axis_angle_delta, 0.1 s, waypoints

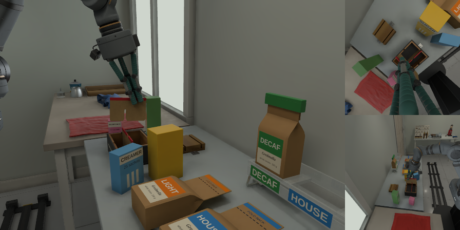R 552 -40 966, 29 -2 -96, -8 -100 0, 8. Base. Camera 365 -765 1113, 38 89 -26, 92 -39 0

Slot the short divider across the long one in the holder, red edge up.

position: -0.1 -1.6 -2.7; rotation: 0.03 0.12 0.99 4.0; gripper: 0.7
base: 0.0 0.0 0.0
